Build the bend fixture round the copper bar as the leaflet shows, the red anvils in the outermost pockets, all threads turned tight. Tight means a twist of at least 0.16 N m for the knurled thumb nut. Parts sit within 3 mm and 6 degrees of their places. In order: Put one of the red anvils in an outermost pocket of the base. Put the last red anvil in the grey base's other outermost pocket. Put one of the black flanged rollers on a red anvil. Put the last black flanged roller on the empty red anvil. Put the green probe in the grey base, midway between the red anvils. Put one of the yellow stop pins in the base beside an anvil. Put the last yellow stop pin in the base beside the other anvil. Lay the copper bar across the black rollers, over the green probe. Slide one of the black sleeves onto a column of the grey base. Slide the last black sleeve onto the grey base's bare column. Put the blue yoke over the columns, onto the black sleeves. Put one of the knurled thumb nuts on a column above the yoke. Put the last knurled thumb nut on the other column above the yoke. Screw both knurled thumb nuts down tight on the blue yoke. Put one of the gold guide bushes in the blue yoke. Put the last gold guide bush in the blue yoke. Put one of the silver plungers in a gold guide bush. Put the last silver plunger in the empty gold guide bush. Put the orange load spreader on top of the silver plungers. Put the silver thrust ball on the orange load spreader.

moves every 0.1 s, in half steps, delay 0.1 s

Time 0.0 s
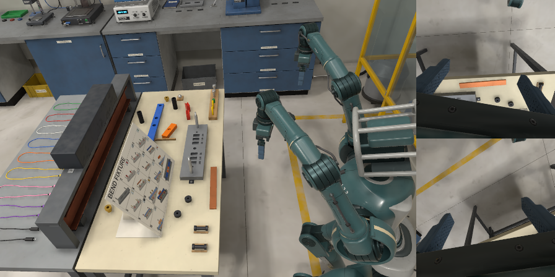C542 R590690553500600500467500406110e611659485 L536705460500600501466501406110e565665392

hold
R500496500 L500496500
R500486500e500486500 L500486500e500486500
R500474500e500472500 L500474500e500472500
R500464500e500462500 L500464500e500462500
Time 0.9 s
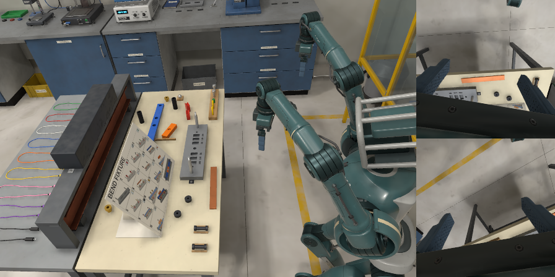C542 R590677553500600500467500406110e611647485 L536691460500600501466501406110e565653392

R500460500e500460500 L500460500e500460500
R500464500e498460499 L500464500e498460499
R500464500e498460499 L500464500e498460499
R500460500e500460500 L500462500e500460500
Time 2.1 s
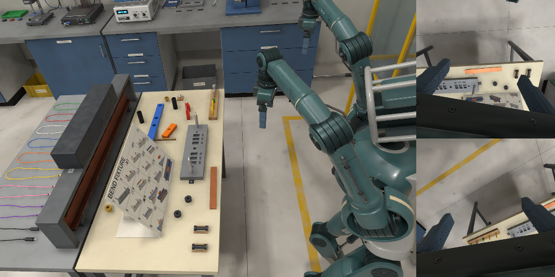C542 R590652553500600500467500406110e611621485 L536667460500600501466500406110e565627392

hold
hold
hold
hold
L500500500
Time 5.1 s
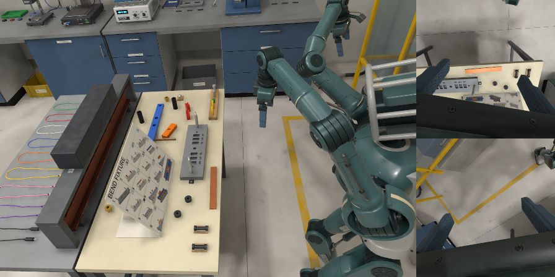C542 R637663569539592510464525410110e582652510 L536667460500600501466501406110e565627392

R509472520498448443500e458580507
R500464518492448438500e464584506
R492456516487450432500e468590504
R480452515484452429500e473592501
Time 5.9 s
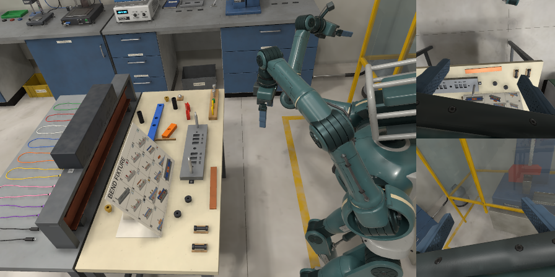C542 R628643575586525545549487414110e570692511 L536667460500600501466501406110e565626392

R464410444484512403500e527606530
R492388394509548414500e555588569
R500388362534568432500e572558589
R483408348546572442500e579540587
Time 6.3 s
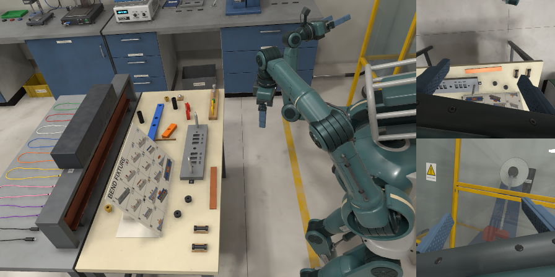C542 R624621555593467517507469405110e580711523 L536667460500600501466501406110e565627392

R448434344550570443500e585530582
R413462349553568443500e592522577
R384494359554566441500e597514571
R362528375554564441500e601506563
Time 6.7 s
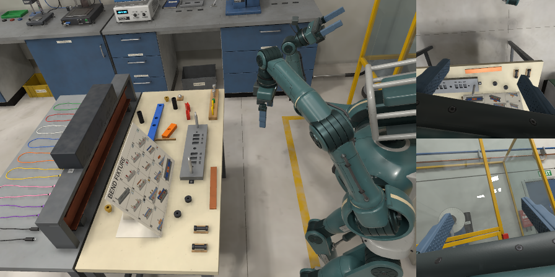C542 R606612522563436456455515412110e599716539 L536667460500600501466501406110e565627392

R351562394553560440500e604500556
R346596416554558438500e607492550
R351628441554554438500e605480543
R364656467556550440500
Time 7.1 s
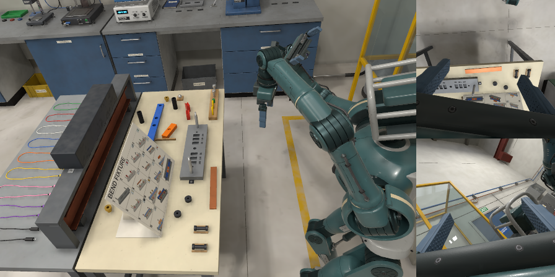C542 R572631503506445417444567451110e621716549 L536667460500600501466501406110e565627392

R383684481561546442500
R419688485568534453500e571458521
R460664479570518470500e543452515
R486634476568504481500e519452511
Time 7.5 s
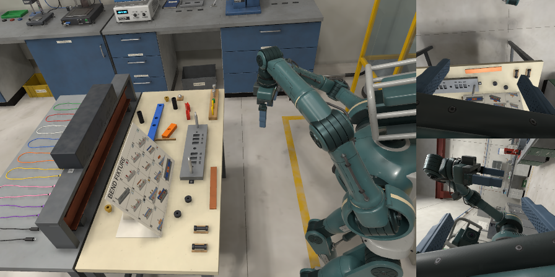C542 R553669498471493405466594504110e636708553 L536667460500600501466500406110e565627392

R501612480564494489500e499460507
R509600492562492492500e493464505
R510592506559492492500e499466504
R513586519557494491500e497466503
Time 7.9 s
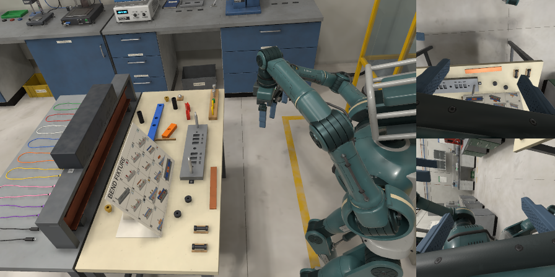C542 R554693496476539411472585545110e636699555 L536667460500600501466500406110e565627392

R514578530556494489500e497468503
R515572541553496490500e499474502
R517562548549498489500e503474503
R519556552546498489500e503476503
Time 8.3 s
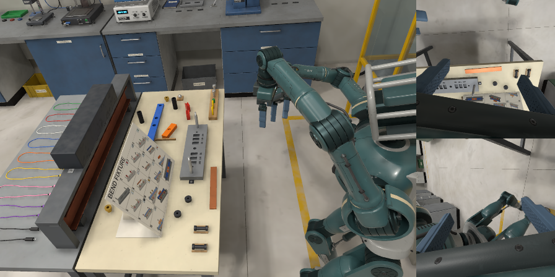C542 R557709504483573433476563574110e636693555 L536667460500600501466501406110e565627392

R518548554545500490500e504476501 Le502500501
R518540557542500491500e506478499
R518530557537502490500e506482499
R518526557535502490500e506484499
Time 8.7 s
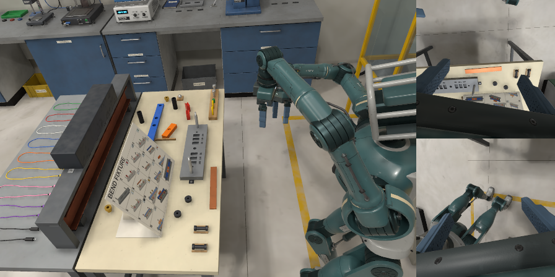C542 R561718516489591460481538590110e637689555 L536667460500600501466501406110e565627392

R518520554532502490500e506484499
R517516548530504492500e508484499
R517512545526504493500e508488499
R515508541524502494500e506492499
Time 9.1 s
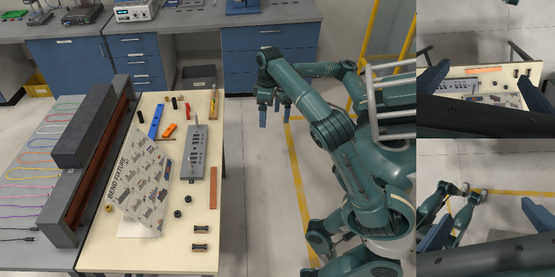C542 R565722527494598481485518597110e639685555 L536667460500600501466501406110e565627392

R513506537521502494500e506490499
R513504532518504494500e506492499
R511502527514504496500e501492498
R510500522511502496500e506494499
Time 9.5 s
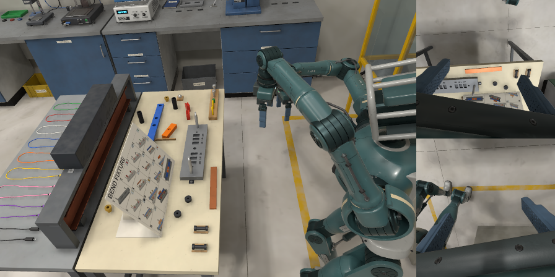C542 R568723535498600495488505599110e640684555 L536667460500600501466501406110e565627392

R507500516508500496500
R504500511507500498500
R501500506
R502500501
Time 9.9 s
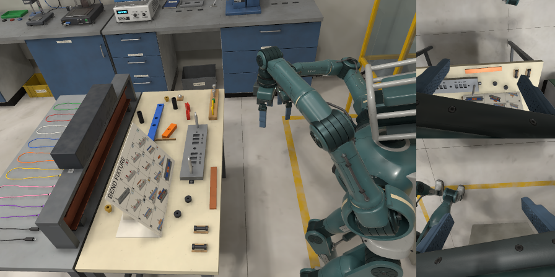C542 R569723537500600500488500599110e640683555 L536667460500600501466501406110e565627392

hold
R500500500
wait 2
B502498501
B505495502
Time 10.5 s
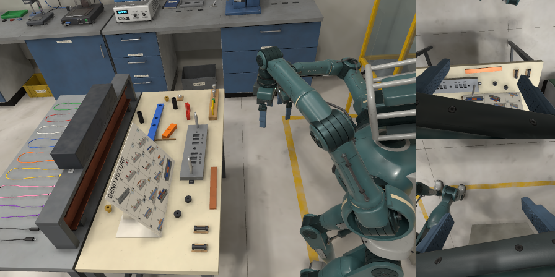C542 R569723537500600500488500599110e640683555 L536666460500600501466501406110e565627392

B509491504
B512487506
B515484508
B518481509
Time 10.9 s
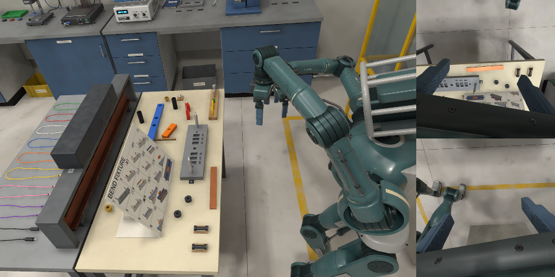C542 R564723543500600500486500599110e635683562 L532667465500600501467501405110e562627397

B521478510
B524475511
B526473512
B528471514
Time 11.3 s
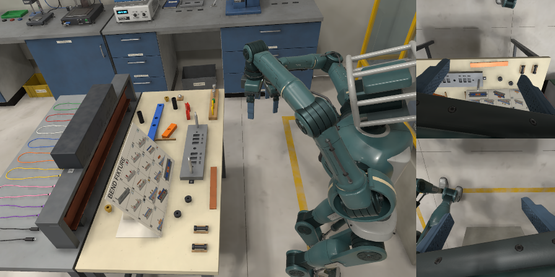C542 R553723554500600500483500599110e624683575 L525667475500600501471501404110e557627409

B530469515
B532467515
B534465516
B535464517
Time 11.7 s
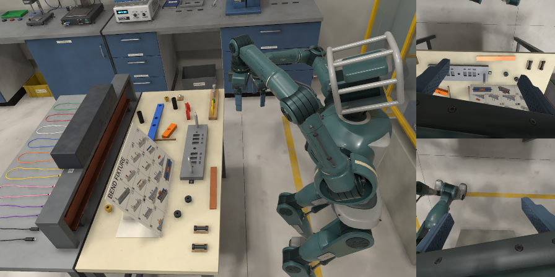C542 R539723569500600500478500598110e608683593 L514666488499600501475501403110e549627423

B536463517
B537462517
B537462518
B536463518
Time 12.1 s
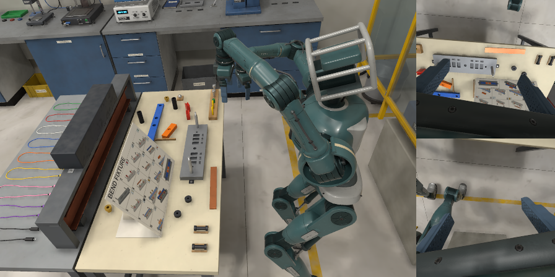C542 R521723585500600500473500596110e589683613 L500667503500600501480501402110e539627440

B536463517
B535464517
B534465517
B533466516
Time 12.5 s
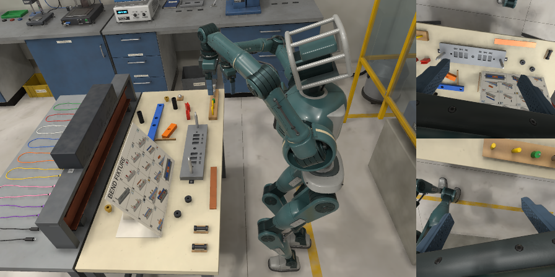C542 R503723599500600500468500595110e569683630 L486667516500600501486500401110e529627455

B531467515
B529469514
B527472513
B525475512
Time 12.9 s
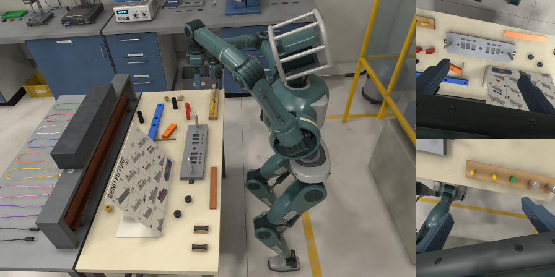C542 R487723610500600500464500593110e552683645 L475667527499600500490500400110e520627468

B523477511
B520479509
B517482508
B513486507
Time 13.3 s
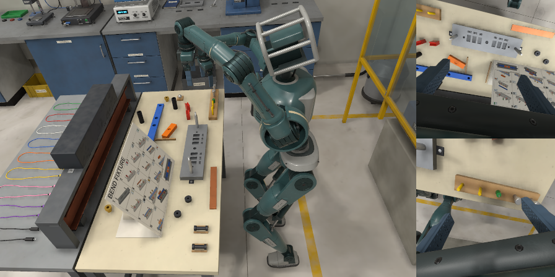C542 R476723618500600500461500592110e540683654 L466667534500600500493500400110e513627477

B510489505
B507493503
B504496502
hold
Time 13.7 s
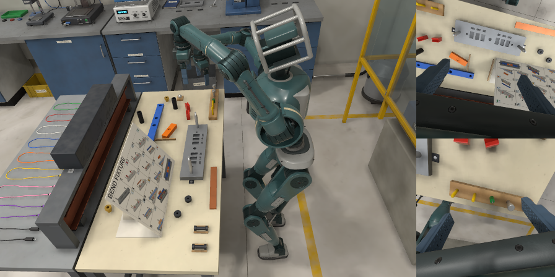C542 R472723620500600500460500592110e536683657 L463667537500600500494500400110e510627480

hold
hold
hold
hold
R488512498500500500460 L502508488500496500464
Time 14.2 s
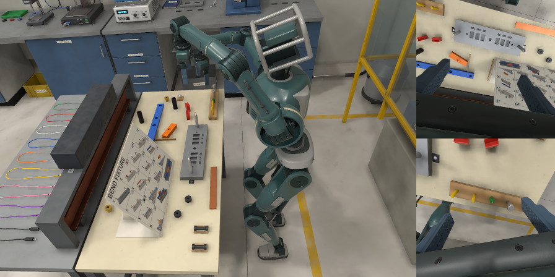C542 R472723620500600500460500592110e536683657 L463667537499600501494501400110e510627480

R474528499500500500460 L502520473500490500500e495498465
R454550498500500500460 L500538450500482500500e492500438
R436568496500500500460 L501552433500476500500e490504416
R429576495500500500465 L502558423500472500500e489512407
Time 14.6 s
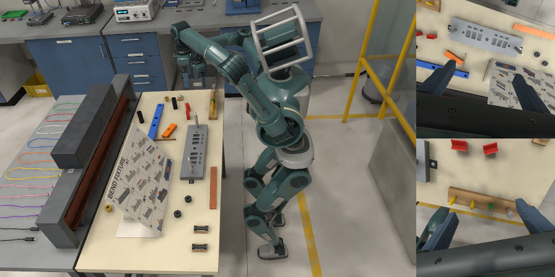C542 R464731620500600500460500592084e528684655 L463673529499600500504500400083e509627467

R427578497 L503562419500470500500e493516408
R430578496 L505564419500468500500e496522411
R437576497 L505562419500468500500e498526415
R456562500 L504562417500470500500e498532418
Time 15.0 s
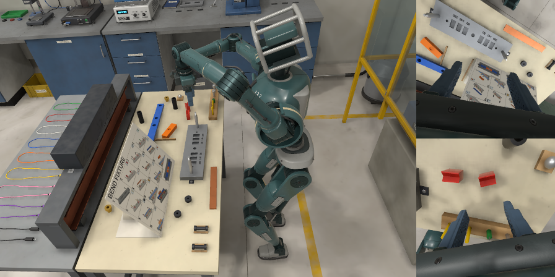C542 R449748619501600499460501592054e516688649 L464687511499600501527501404074e508631447

R477542499500500503500 L503562419498470499500e501536420
R490520499 L504564417498468499500e503544422
R497506500 L503562419500470500500e504550423
L503562419500470500500e506558421
